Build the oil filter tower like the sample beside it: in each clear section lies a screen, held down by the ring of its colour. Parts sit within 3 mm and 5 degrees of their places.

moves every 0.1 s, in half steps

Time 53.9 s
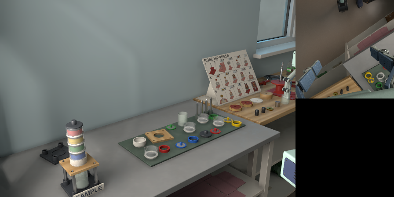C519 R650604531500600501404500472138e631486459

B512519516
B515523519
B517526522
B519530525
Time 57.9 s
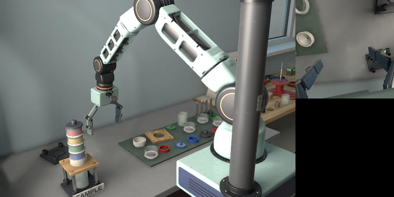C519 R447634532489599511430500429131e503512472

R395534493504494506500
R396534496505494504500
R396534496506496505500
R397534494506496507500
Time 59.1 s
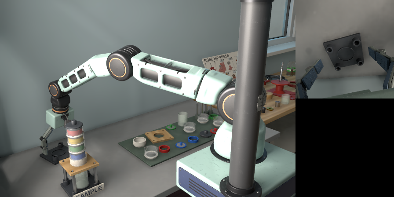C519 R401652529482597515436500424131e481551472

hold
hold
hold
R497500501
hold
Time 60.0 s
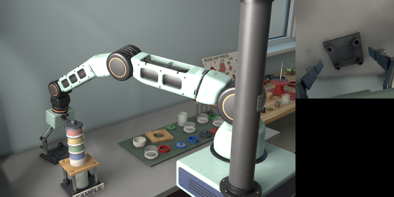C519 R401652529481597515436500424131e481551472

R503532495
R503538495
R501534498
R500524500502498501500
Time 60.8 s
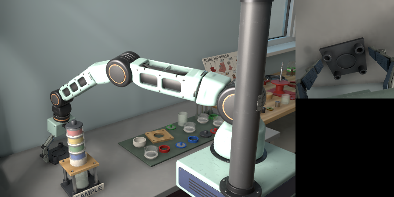C519 R401661529481597516436500423131e481556473

R500500500500500500481
hold
hold
hold
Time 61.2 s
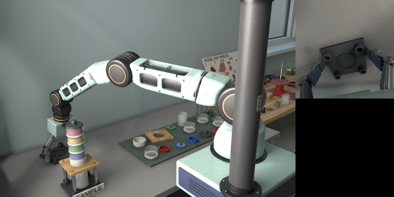C519 R401661528481597516436500423116e481556473

hold
hold
R502500501500500500496
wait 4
R511500494
R523500489
R533500482500500500506
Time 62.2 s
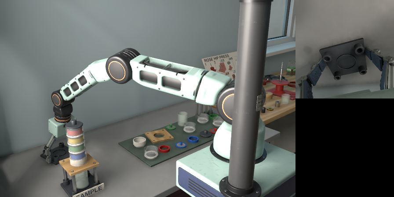C519 R403661528481597516436500423116e481552472

R535498481
R533496482
R526496486
R518496491
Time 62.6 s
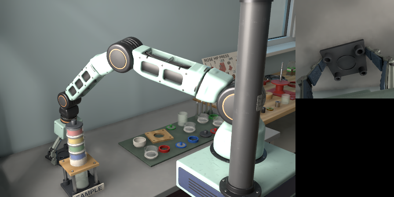C519 R410661524481597516436500423116e482544471

hold
hold
hold
R500496500501500498514
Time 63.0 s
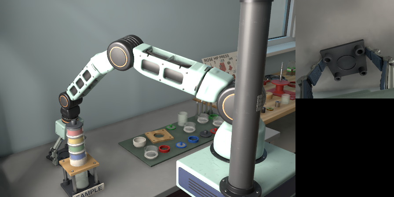C519 R411661524481597516436500423116e483543471

hold
hold
hold
R500498500
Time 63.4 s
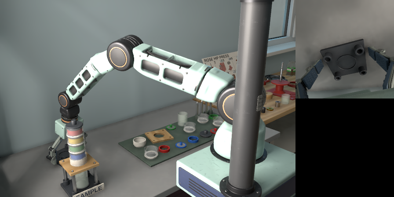C519 R411661524482597516436500423130e482543470

R500478500
R502456501e506470492
R515440507e514454493
R532438517498500499493e523448502
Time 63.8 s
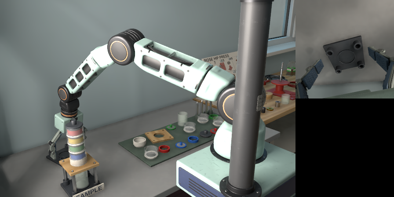C519 R412652524481597516436501423130e484536469

R559454534
R580478546498500499488
R592490554497500497500
R592492554497498497494
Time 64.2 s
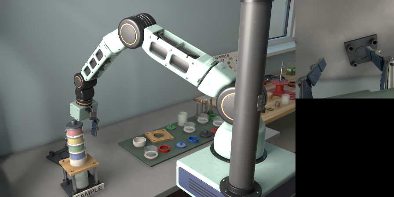C519 R427646534482597515436500423117e493526474

R592490554
R593492552498500499494
R593490552
R591492551497500497494
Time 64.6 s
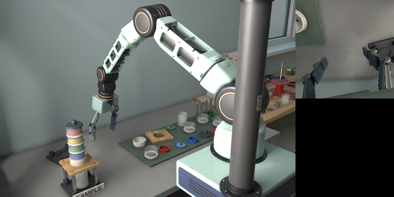C519 R448644545483597514436500423106e504520483

R590492553
R592490554499500497494
R592490554499500497500
R591492551497500497494
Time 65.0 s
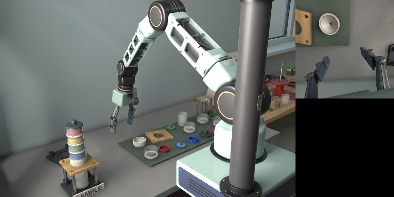C519 R468642557485598513437500423095e515518490

R590492553
R592490554498500499494
R594490555
R592492554499500497495
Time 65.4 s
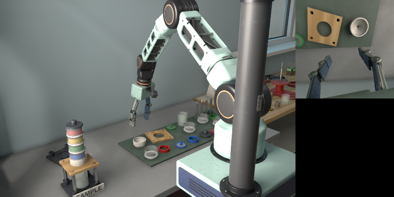C519 R488640568485598512437500423084e527517496

R592492554
R593490552499500497494
R593490552499500497500
R590492553499500497494
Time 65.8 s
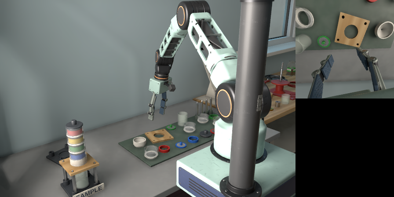C519 R508637580487599511437500422074e538520502

R592492554499500497500
R590492553499500497495
R588490552
R586494549498500499500
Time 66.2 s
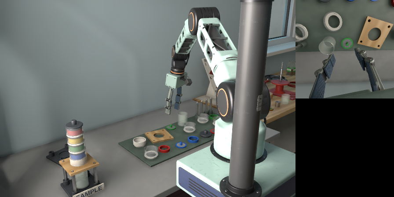C519 R528636592488599510437500422063e548526507

R566506537
R540518523
R515514511501500498500
R503504503501500498497
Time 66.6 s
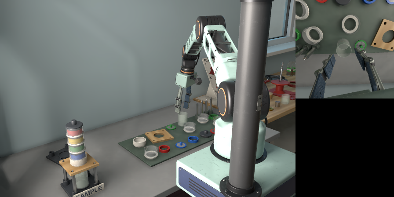C519 R538638597489599509437499422063e553533511

hold
hold
hold
hold
R503518499502500501500
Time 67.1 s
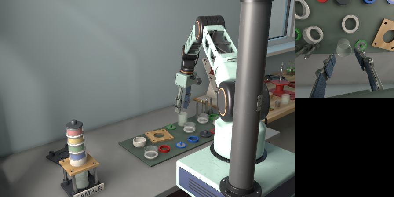C519 R538638597489599509437500422060e552532511

R504536495
R503542497
R500538500
R500526500
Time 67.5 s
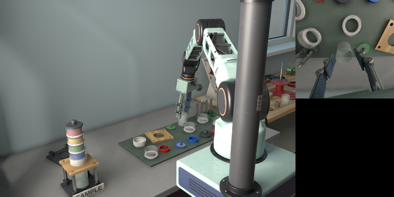C519 R539646597489599509437500422060e553536512

R500512500
hold
hold
R500500500500500500486
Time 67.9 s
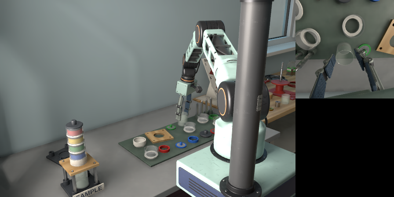C519 R539647597489599510437500422060e553536513

hold
hold
hold
hold
hold
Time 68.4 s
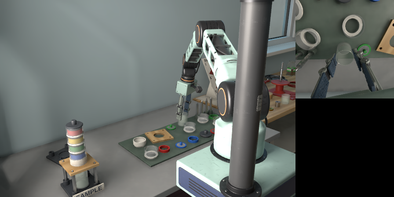C519 R539647597489599510437500422049e553536513

R496478498
R487456494e490468484
R459454479e473456478
R429468463e459454474
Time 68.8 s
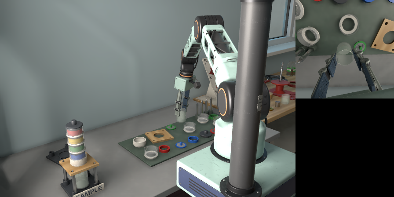C519 R535640595488599510437500422049e550531510

R411480454500500500500e454458472
R408488451e452464471
R408492451
R407494453
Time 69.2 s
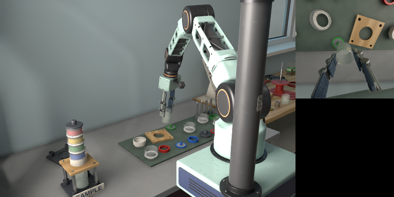C519 R515637584488599510437501422049e540522504

R408494451
R408494451
R409494453
R407496453
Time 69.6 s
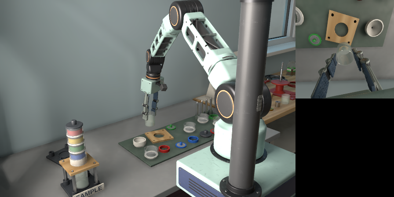C519 R495636574488599510437501422049e529519498

R408496451
R408496451
R407496453
R407498453
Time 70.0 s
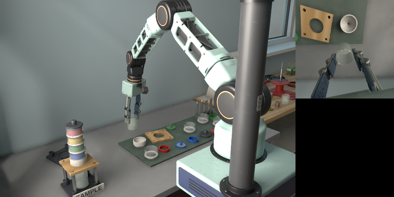C519 R474635563489599510437500422049e518518492

R406500450
R406500450
R406500452
R407500453
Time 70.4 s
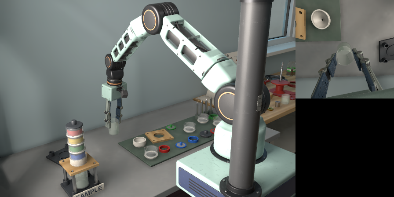C519 R454635552489599510437500422049e508520486

R407498453
R407500453
R407500453
R406502450
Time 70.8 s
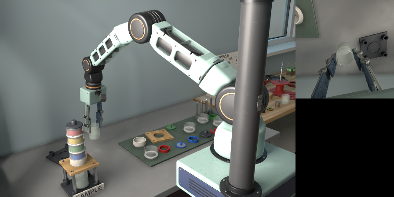C519 R436635543489599509437500422049e497526480

R406502450
R407504453
R411508454
R418516458
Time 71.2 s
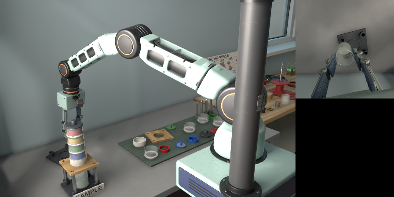C519 R413636531489599509437500422049e488537475

R446528473
R480536491
R499524502
R501512503
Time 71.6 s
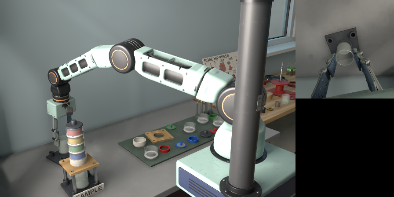C519 R406643527489599509437500422049e484546474

R499502502
hold
hold
hold
R500508500
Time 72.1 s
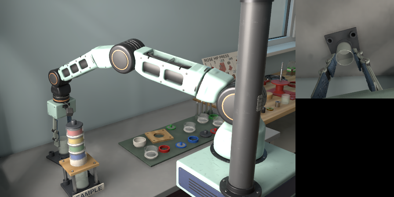C519 R406643527488599509437500422049e484546474

R500518500
R500520500501500498500
R500514500
R500508500
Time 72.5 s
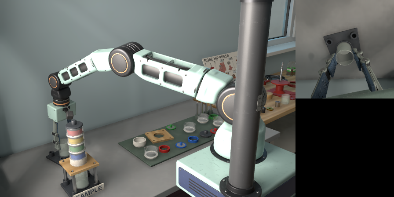C519 R406647527489599509437501422049e483549474

hold
hold
R500500500500500500513
hold
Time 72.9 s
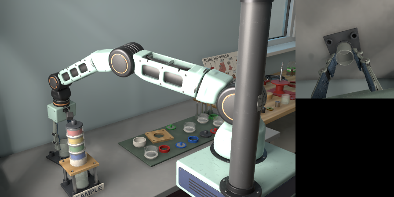C519 R406647528489599510437500422049e483549474

hold
hold
R500496500
R500478500
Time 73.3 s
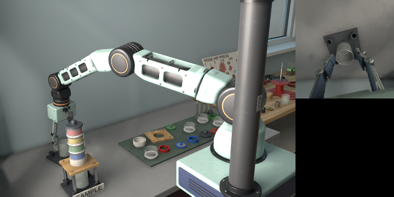C519 R406646527489599510437500422062e483549474

R504454502
R515434507500504500500
R532428517500508500494
R558440531501512503500
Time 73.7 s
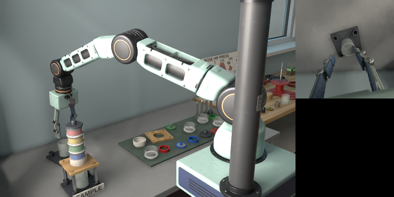C519 R411632530489599511434500425059e486538473

R583460545501518503490
R593474552502520501500e540436505
R595482553502522501496e537448506
R593488552502522501500
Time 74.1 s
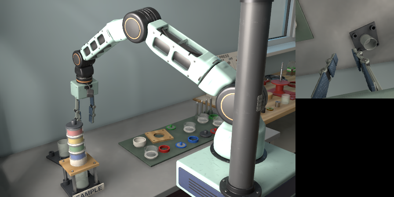C519 R431627541489598514423500436048e495523475

R596490554502520501496
R596494554502520501500
R595498553502522501496
R596500555502522501500
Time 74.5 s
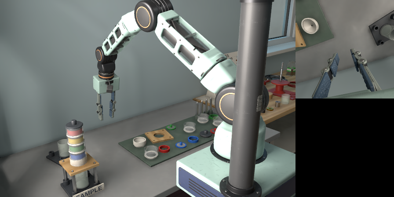C519 R452626553490598517414500449039e504516478

R594500555502520501497
R595500553502520501500
R595500553503522499497
R595500553503522499500
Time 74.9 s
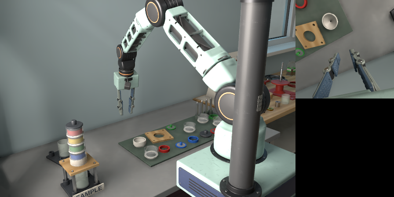C519 R473626565492598520407500463033e512513482

R596500554504522502500
R595498553504520502500
R595500553503520499495
R594500555503522499500
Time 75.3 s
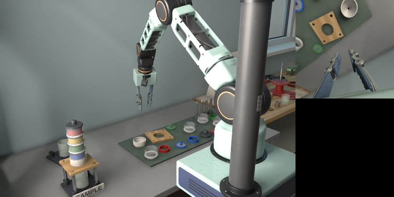C519 R494626577495597523402500479028e519512487

R594500555504522500500
R595500553504520500500
R595500553504520502500
R596500554503522499500
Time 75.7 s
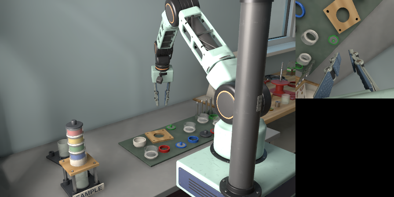C519 R515626589498597526400500495028e527514493

R596500554503522499496
R592500554504520500500
R596500554504520500497
R596498554504522500500
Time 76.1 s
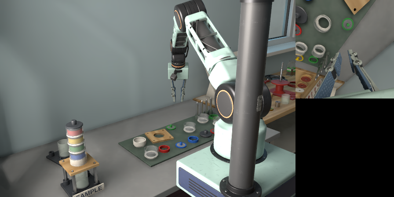C519 R536626601503596528401500511023e534519500

R595500553504522500500
R593500552503520499500
R591502551503520499500
R567512540503516499500
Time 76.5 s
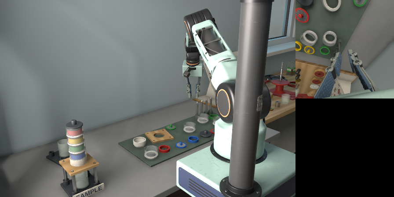C519 R556626612508595529403500526023e543528508

R540520523503510499500
R515514509
R505504504503500499500
hold
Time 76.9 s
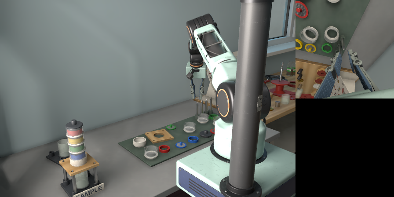C519 R560628614508595530404500529023e545533510

hold
hold
hold
R500516500
R500534500
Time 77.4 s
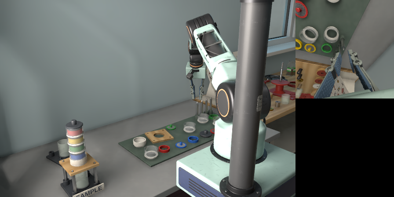C519 R559629614509595530404500528023e545533510

R500544500
R500542500503500499500
R501538498
R501534498
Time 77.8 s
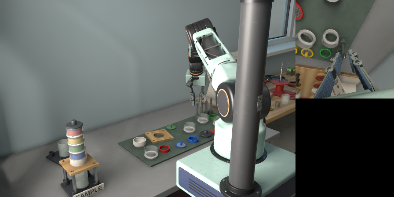C519 R559639613509595531404500528023e545537512

R500520500
R500510500
hold
hold
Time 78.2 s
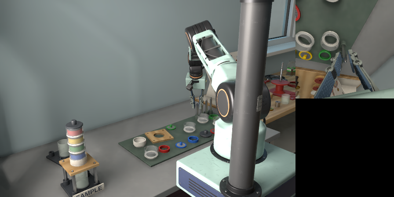C519 R559642613509595531404500528023e545538512

R500500500500500500485
hold
hold
hold
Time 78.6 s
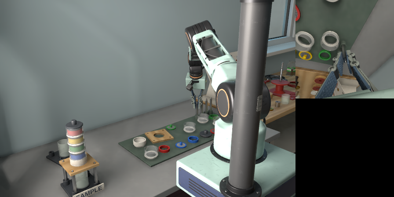C519 R559642613509595531404500528011e545538512

hold
hold
R500478500
R500452500e492476490
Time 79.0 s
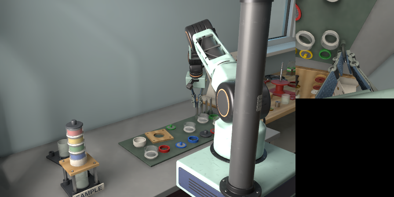C519 R560639614509595531404500528011e545537512

R496428498
R485422493500498500500
R455438479500492500500
R422462464500484500500
